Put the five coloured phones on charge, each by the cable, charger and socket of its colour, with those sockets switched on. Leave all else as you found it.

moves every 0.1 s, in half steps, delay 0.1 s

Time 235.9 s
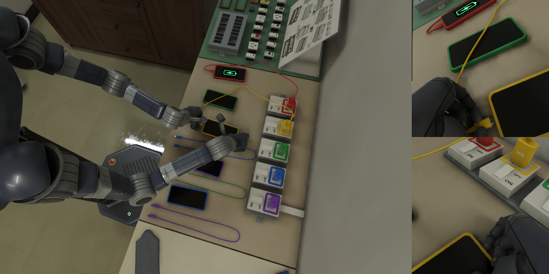C569 R518730338479589540597516516018t519525604i517573608m506543570r490541562l478540556e435695278 L482731353518596481475486404000t518465606i519444608m507455563r490457556l478458551e402688381

Ri501494499m500500497r500500497l501501498 L505500497507508500500
R488518504t498501502 L505498497506506501500
Rm500500497r500500497l500500498 L505498497500502500500
Rt498500502i501495499m500500497r500501497l500500498 L505498497496498498500
Rt498499502i501496499 L505500497495498496500i506522481
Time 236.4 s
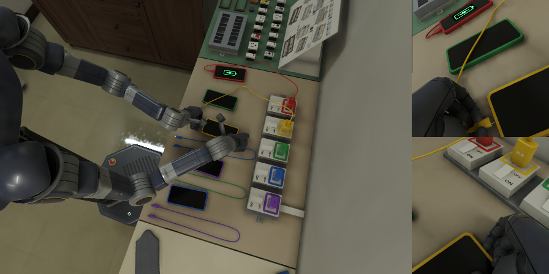C569 R518730338479589540597516516018t519525604i517573608m506544567r490541559l479541554e435695278 L482731353517597484471489405000t518465606i519444608m507455563r490457556l478458551e402688381

Rm500501499
Rt498498502i501497499r500500501
Rm500500502l500500501
hold
Rt498499502i501495499
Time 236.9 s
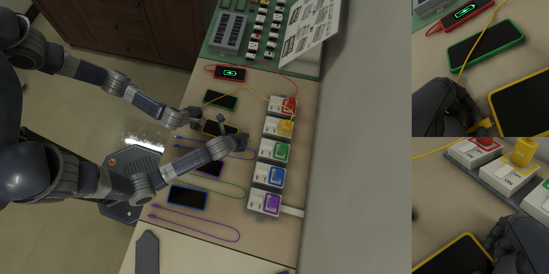C569 R518730338479589540597516516018t519525603i517573607m506544566r490542559l478541553e435695278 L482731353518597482472488405000t518465606i519444608m507455563r490457556l478458551e402688381

Rt498501502i501493499m500501499r499501499l500500499
Rm500501498r499501498
Rm500500497l500501498 L505500494499498498500
Rm500500498r500501498 L505500494496494498500
Rt498500502i501494499m500500498 L505500494495492496500
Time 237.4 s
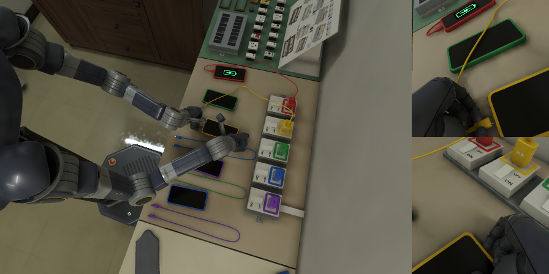C569 R518730338479589540597516516018t519525604i516573607m506544564r490543557l478542552e435695278 L483731353519596482475487404000t518465606i519444608m507455563r490457556l478458551e402688381

Ri501495499 L507500493499494498500t505478487
Rt498499502m501500500 L507498493501498502500
Ri501496499m500500501r500499501 L507498493502502503500
Rm500500502l501499501 L508498494502504503500
R486518505t498498502r500499502 L507498495500502500500
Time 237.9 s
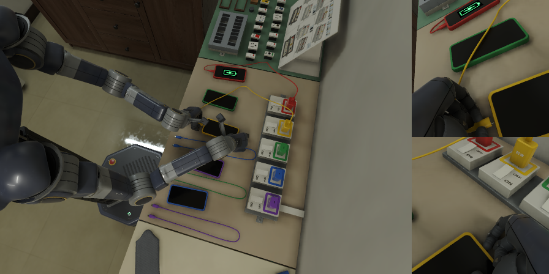C569 R518730338479589540597516516018t519525603i516573607m506545564r490542557l478542552e435695278 L483731353518597484477488403000t519465606i519444608m507455563r490457556l478458551e403688380

Rt498499502i501495499 L505498494498500497500
Rt498500502i501494499r500501500
Ri501493499m500500499r500501499l500501499 L507498495498500497500
Rr500501498
Rm500500498
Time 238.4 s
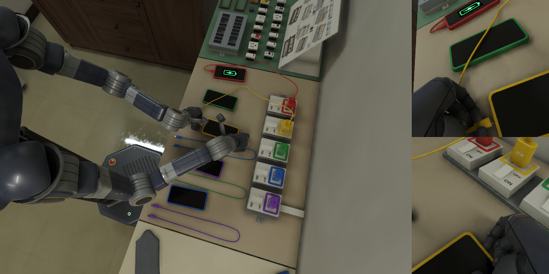C569 R518730338479589540597516516018t519526603i516574607m506545564r490543557l478542552e435695278 L483731353519597483478488403000t519465606i519444608m507455563r490457556l478458551e403688380

Rl500500499
hold
hold
L507498495499504498500
L507500495498506497500
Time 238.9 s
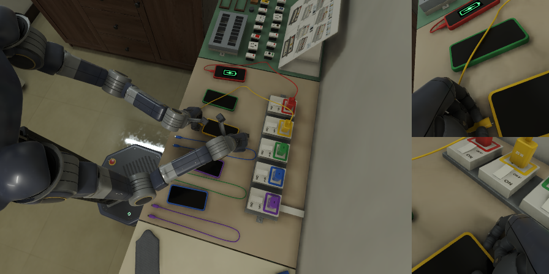C569 R518730338479589540597516516018t519526603i516574607m506545563r490543556l478542551e435695278 L483731353519597483478488403000t519465606i519444608m507455563r490457556l478458551e403688380

L508500494497502495500
Rt498499502i501494499 L508500494497498495500
R486518505 L508500494498498497500
L510498493501500502500
L510498493504502502500
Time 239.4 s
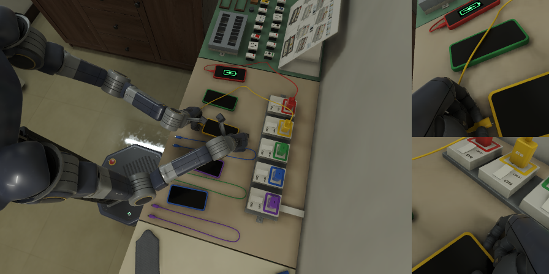C569 R518730338479589540597516516018t519526603i516574607m506545563r490543556l478542551e435695278 L483731353520596483478488403000t519465606i519444608m507455563r490457556l478458551e403688380

L508498494504504502500
L508498494500502500500
L508498494495500496500
hold
L508498494499500498500
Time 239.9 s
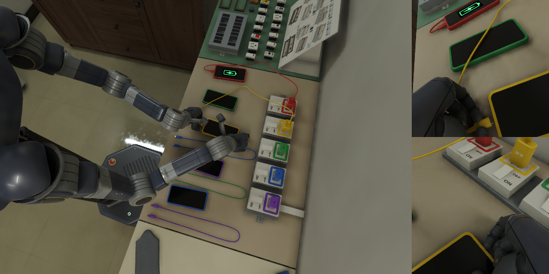C569 R519730337479589540597516516018t519526603i516574607m506545563r490543556l478542551e435695278 L483731353520597483478488403000t519465606i519444608m507455563r490457556l478458551e403688379

hold
hold
L508500494495498496500
L508500494492496496500
Rt498499502 L508500494498500497500
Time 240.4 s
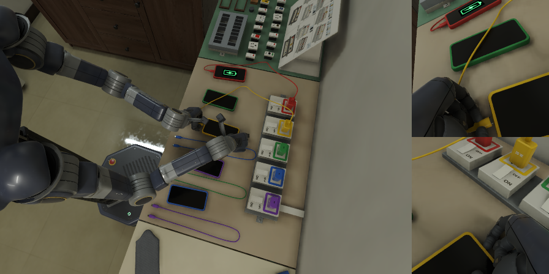C569 R519730337479589540598516516018t519526603i516574607m506545563r490543556l478542551e435695278 L483731353521596482480486403000t519465606i519444608m507455563r490457556l478458551e403688379

L508500494504506499500
L508498494507508500500t505478488i506523480
R485518506 L508498494506506501500
L508498494500502500500
L508498494495498496500
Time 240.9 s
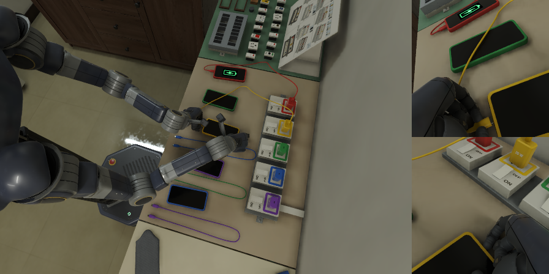C569 R519730337479589540598516516018t519526604i516574607m506545563r490543556l478542551e435695278 L483731353520597485477490403000t519465606i519444608m507455563r490457556l478458551e404688379

hold
hold
hold
L507498495t502489495i503513491
Lt500501500i500501500
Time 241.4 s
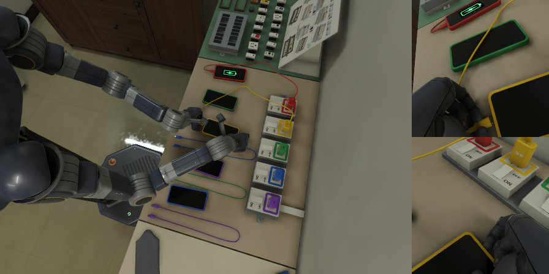C569 R519730337479589540598516516018t519526604i516574607m506545563r490543556l478542551e435695278 L483731353521596484479488403000t519465606i519444608m507455563r490457556l478458551e403688379

Rt498500502i501493498 Lt500502500i500499500
Lt501503500i500497500
Lt501504501i500497499
Lt500504500i499497499
Lt500501500
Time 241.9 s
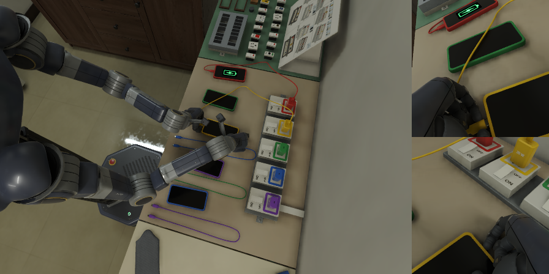C569 R518730338479589540597516516018t518526603i516574607m506545563r490543556l478542551e435695278 L485731352522596483478488403007t519470607i518440608m507455563r490457556l478458551e404688379

L497500502t499499499i499496500m500501502r500501501l500501501
Li500497500m500501505r500501502
R491518501t498500502i501494499 L497500502t499499500i500498500m500502507r500502506l500501504
L495502503m500500506
R493516500t498500502 Lr500501504l501500503
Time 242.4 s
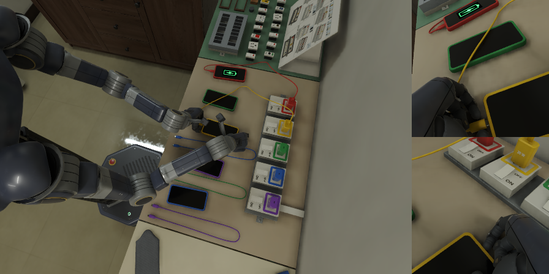C569 R518730338478589540597516517018t519525604i517573607m506545563r490543556l478542551e435695278 L484731352522596483478488403007t518469606i518437608m507457569r490459559l478460553e403688379

Rt498499502i501495499 L497500502498500501500r500500502
R493516500i500496499m500500501r500500501l501500501 L497500502r500500502l500500502
Rt498498502i500497499m500500502r500499502l501499502
Ri500498500m500499504r500499503l501499503 Li499499501l500500501
Rt498497503m500499504r500499503 Ll501501501
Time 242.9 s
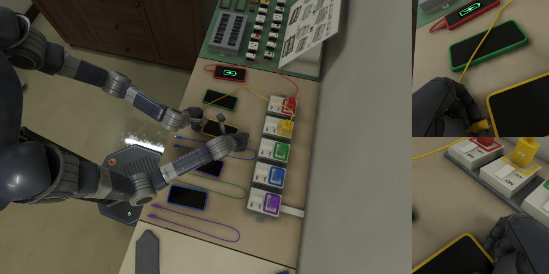C569 R518730338478589539597516517019t519524604i517572607m506544564r490542557l479541552e435695278 L483731353521596483478488403007t518469606i518437607m507456571r490459563l478460556e403688379

Rm500499504r500499503l500499502
Rl500499502 L498502501
Rm500500502
Ri500499499r500500502
Rm500500502l501500501 L498502501502502496500
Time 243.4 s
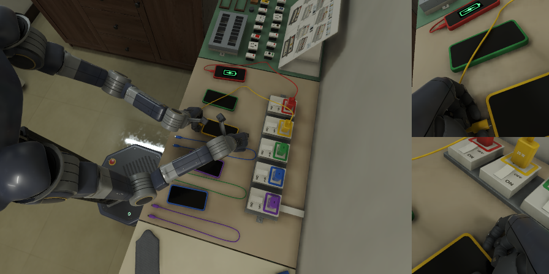C569 R518730338478589540597516517018t519524604i517572608m506543569r490541561l478540555e435695278 L483731353521596483478488403007t518469606i518437607m507456571r490459564l479461557e403688379

Rl501500502 L498502501502506489500
Ri500499500 L497504502504510481500i499498501e470516516
Rt497499502i500498500m500500499l500501500 L495504503506512474500
Rt498499502m500501498r500500498l500501498 L494504502505512475500t499495500i500504501m499500503r500501503l500500502
Rt498500502i501496500m500500497r500500497 L496504501504510481500
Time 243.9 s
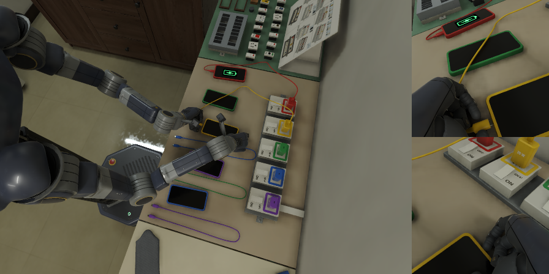C569 R518730338478589539597516517018t519524604i517572607m506543570r490541563l479540557e435695278 L483731353535592485469496405007t518469606i518437608m507456571r490459564l479461557e396691382

Ri501497499l500500498 L497504499502506489500i501505500l500500502
Rt498499502m500500499 Lt500499500i501505500
Lt501498498i501505497r500500499
Ri500498500m500500501r500500501l500500501 Lt502488493i503514492m500500498r500500497l500500498
Rm500500502r500500502 L499504498t503479486i504521485m500500497l501500497
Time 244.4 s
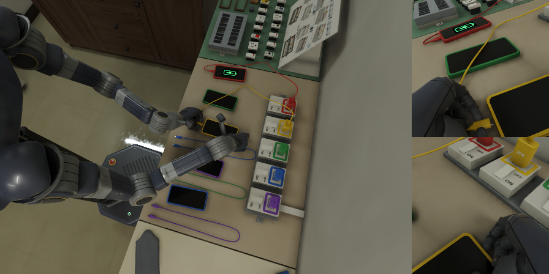C569 R518730338478589539597516516018t519524604i517572607m506544568r490541560l478540554e435695278 L483731353541590484465499406001t518465606i519442608m506456574r490460566l479461559e391694383

Rt497498503l501499502 Lt503477485i505522484r500500497
Rm500500502r500500502 Lm500500497r500500497l501499497
Ri500499500 Lm500500497r500500497
Rl500500501 Li505523484m500500497r500500497l500500498
Rm500500501r500500501 Lm500500497r500500497l500500498
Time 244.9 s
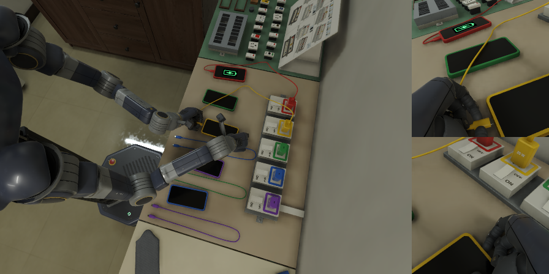C569 R518730338478589540597516517018t519524604i517572607m506544570r490541563l479539556e435695278 L483731353541590485465500406000t518464606i519442608m506456569r490460561l479460555e391694383

hold
Rm500500501l500500501 Lt503477484i505523483m500500497r500499497l500499498
hold
Lm500500497l500499498
Li505524483m500499498r499499499
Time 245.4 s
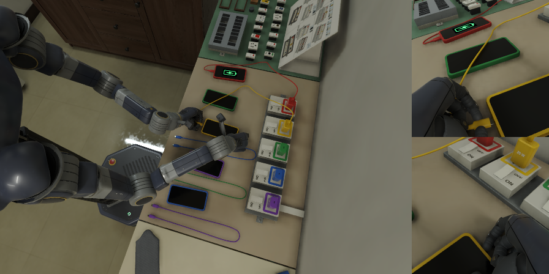C569 R518730338478589540597516517018t519524604i517572607m506544571r490541563l478539558e435695278 L483731353541590485465500406000t518464606i518442608m506456564r491459557l479459552e391694383

L501504497499496498500
L501504494498486497500
L503504493495482493500i505524482r500499499
R490516500i500498500 L505504489493480493500
R488516501m500500499l501500499 L508504490494484495500
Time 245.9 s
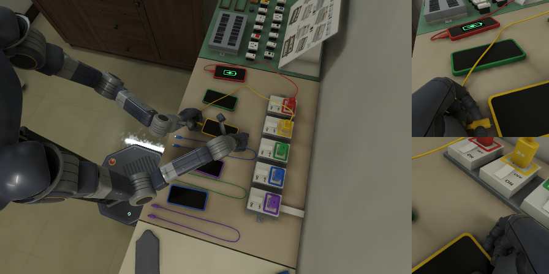C569 R518730338479589539597516516018t519525604i517573608m506544571r490541563l478539558e435695278 L484731353546588488478498403000t517463606i518442609m506455563r490458556l478459551e393693381

R487518502t498499502i501497499r500500499 L509504492497494499500
R483520504i501496499m500500498r499500498l500501498 L509502492502500503500
Rt498499502i501495499m500500497r499500497l500500498 L509502492503502505500
R483520507t498500502i501493499m500500497l500500498
Rt498501502m500500497r500500497l500501498 L509502492498502497500
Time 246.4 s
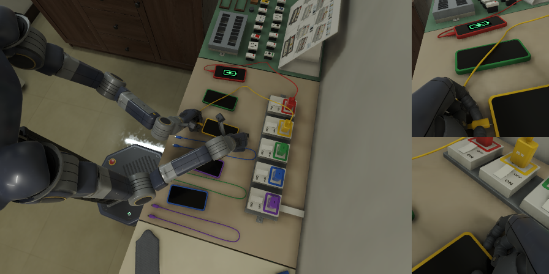C569 R518730338479589540597516516018t519526603i516574607m506544569r490541561l479540556e435695278 L484731353544589491481500402000t516463605i518442609m506455563r490458556l478459551e396692380

R482520505i501492498m500500497l501501498 L509502492495500496500
Rt498500502m500500497r500501497l501501498
R483522507m500500497l500501498
Rt498500502i501491498m500501498r500501498l500500498
Ri501490498m500501498r500501498l500501498
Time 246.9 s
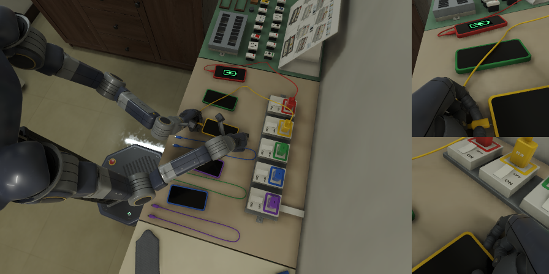C569 R518730338479589540598516516017t519527603i516575608m506544564r490542557l478541552e434695278 L484731353546588490481498402000t516463605i518442609m506455563r490458556l478459551e396692380

hold
Rr500501499
L510504493499504498500
L510504493498504497500
L512504492495504496500
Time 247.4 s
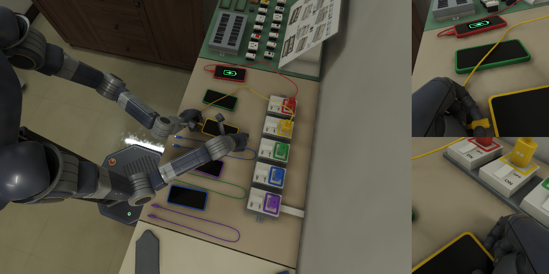C569 R518730338479589540598516516017t519527604i516575608m506545563r490543556l478542551e434695278 L484731353546588490481498402000t516463605i518442609m506455563r490458556l478459551e395692380

L512504492494502495500
L512504492
L513504491
R483522507 L514504493500504500500
L514504493501504502500
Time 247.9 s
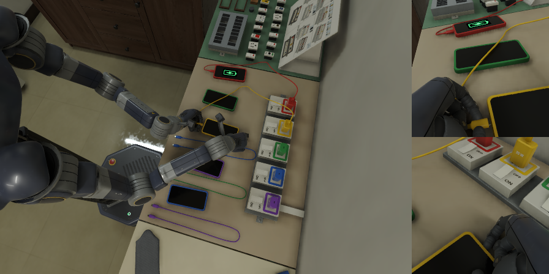C569 R518730338479589540598516516017t518527603i516575608m506545563r490543556l478542551e435695278 L484731352548587488480497402000t515463605i518442609m506455563r490458556l478459551e394693380

hold
L514504493497502499500
L513504494496502498500
hold
hold
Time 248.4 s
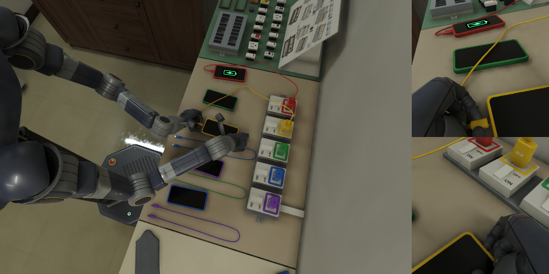C569 R518730338479589540598516515017t518527603i516575608m506545563r490543556l478542551e435695278 L485731352547587488480497402000t515463605i518442609m506455563r490458556l478459551e395693380

hold
L514504493498502501500
L514504493497502502500
L514504493496500501500
L514504493496500501500
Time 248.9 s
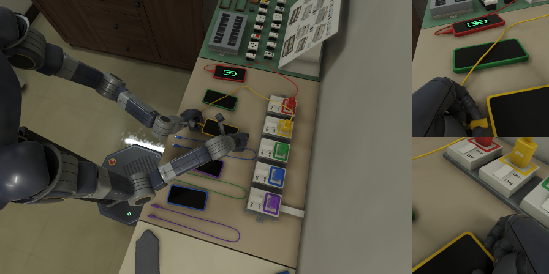C569 R518730338479589540598516515017t518527603i516575608m506545563r490543556l478542551e435695278 L485731352546588487480496402000t515463605i518442608m506455563r490458556l478459551e395692380

hold
L514504493498502501500
L516502491501504502500
L516502491501504502500
hold
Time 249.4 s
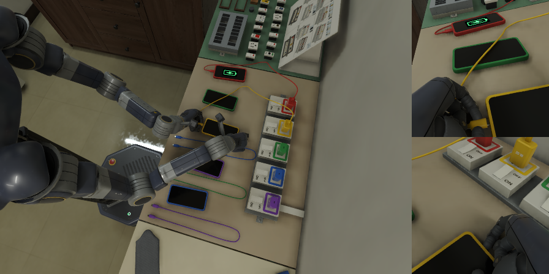C569 R518730338480589540598516515017t518527604i516575608m506545563r490543556l478542551e435695278 L485731352544589488481496402000t514462605i518442609m506455563r490458556l478459551e396692380

L514504493498502497500
hold
hold
L513504494497502499500
hold
